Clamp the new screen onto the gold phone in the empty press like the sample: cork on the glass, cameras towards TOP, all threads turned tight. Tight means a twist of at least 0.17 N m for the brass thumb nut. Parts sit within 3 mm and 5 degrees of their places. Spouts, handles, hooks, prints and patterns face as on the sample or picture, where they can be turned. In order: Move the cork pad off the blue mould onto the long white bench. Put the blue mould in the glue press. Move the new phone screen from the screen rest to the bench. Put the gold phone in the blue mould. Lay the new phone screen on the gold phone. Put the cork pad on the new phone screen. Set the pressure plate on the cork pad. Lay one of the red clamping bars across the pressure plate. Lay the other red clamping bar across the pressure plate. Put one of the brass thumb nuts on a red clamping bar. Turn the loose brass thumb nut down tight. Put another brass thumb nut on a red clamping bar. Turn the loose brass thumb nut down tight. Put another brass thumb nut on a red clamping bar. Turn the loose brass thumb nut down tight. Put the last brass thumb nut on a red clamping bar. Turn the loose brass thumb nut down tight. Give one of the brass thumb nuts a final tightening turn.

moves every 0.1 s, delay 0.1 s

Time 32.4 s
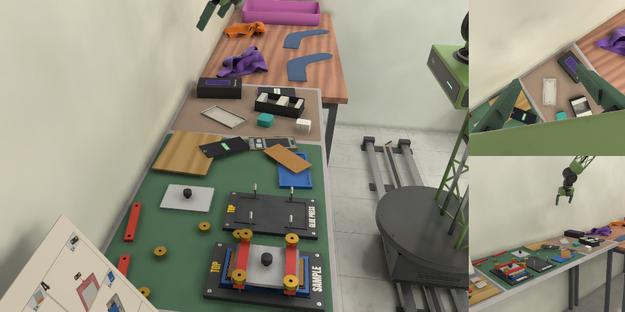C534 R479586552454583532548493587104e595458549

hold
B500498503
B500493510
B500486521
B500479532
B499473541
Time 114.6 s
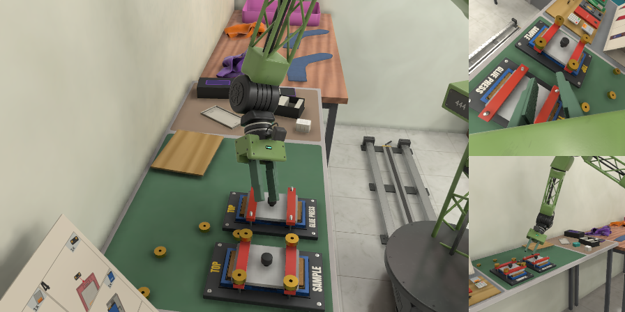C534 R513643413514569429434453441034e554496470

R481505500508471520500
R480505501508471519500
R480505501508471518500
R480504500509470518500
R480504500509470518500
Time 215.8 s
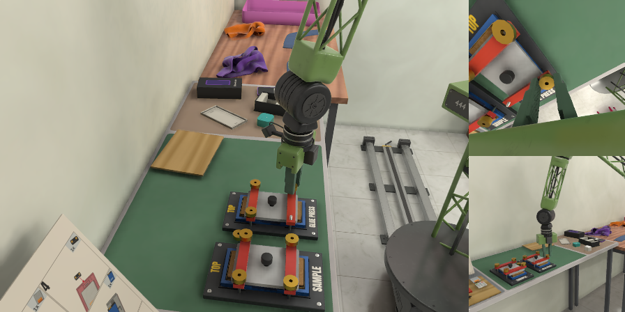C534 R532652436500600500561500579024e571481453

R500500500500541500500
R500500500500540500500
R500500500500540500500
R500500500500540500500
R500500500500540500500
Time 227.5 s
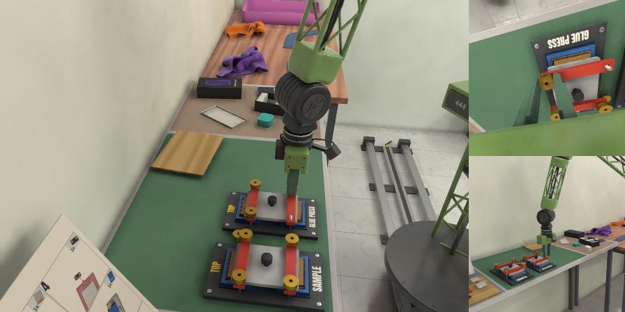C534 R531652436500600500488500401024e571482453

hold
R500500499500501500510
R500500499500501500509
hold
hold
hold
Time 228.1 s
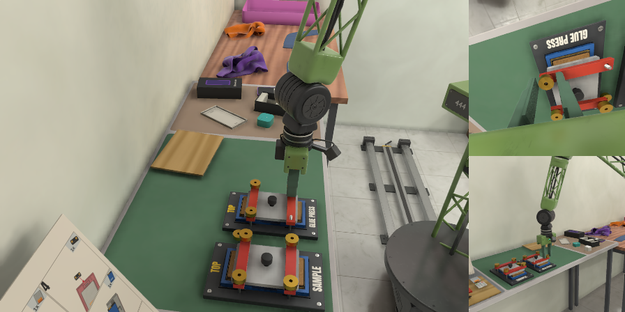C534 R531652436500600500486500401033e571482453

hold
R500491500500499500500
R498482498500496500500
R489478490500485500500
R479482481500472500500
R475491477500465500500
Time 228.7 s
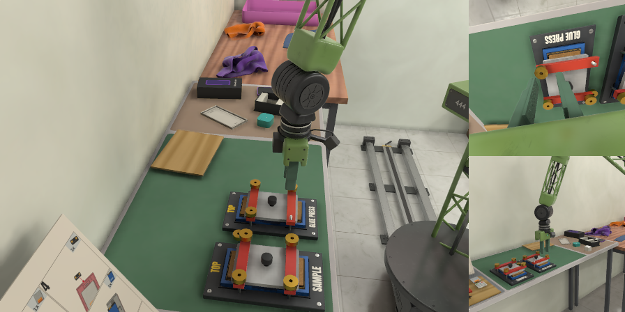C534 R527644432500600500509500400033e575478453

R474497476500463500500
R473501475500462500500
R473501475500462500500
R473500476500462501500
R473501476500463501500
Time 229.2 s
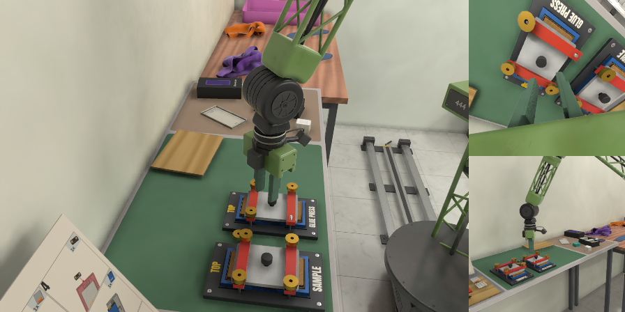C534 R512644419500600500572500431033e571485447

R474503475500463500500
R475509476500464500500
R480520482499472501500
R488530489499482501500
R494527495500492500500
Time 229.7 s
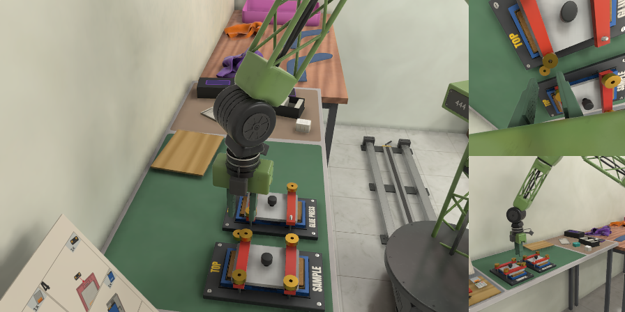C534 R501652408500600500598500480033e564497440

R498518499
R500507501
hold
R500500500
hold
R500502500
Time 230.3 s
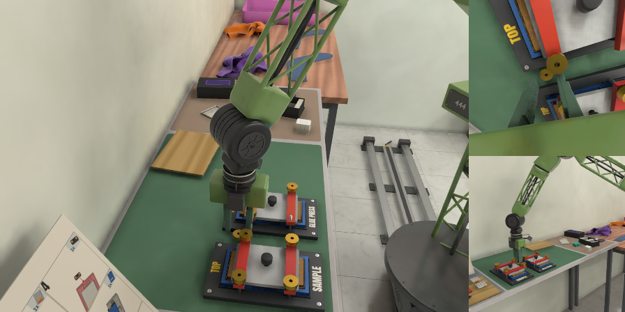C534 R500657408500600500598500482033e562501439

R500508500
R500513500
R500513500
R500509500
R500506500
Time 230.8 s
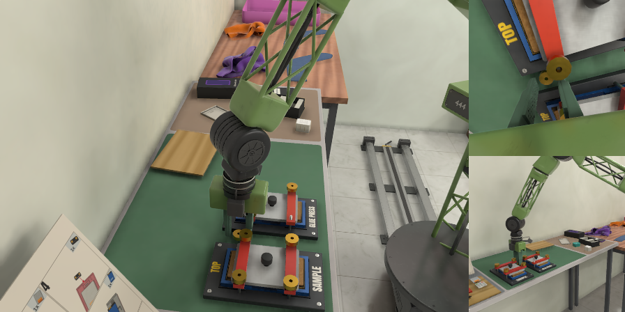C534 R500661408500600500598500482033e561504438

R500505500
hold
hold
R500499500500500501487
hold
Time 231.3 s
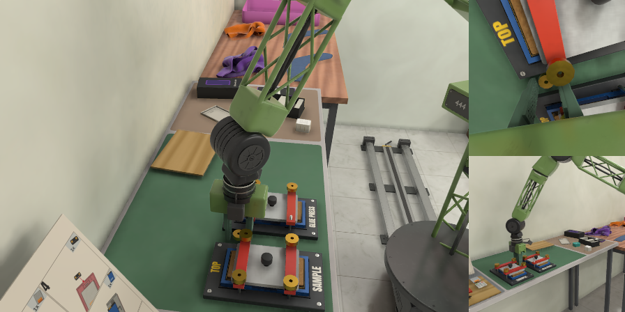C534 R500663408500600500598500482033e560505438

R500500500500500500500
hold
hold
R500500500500500500494
hold
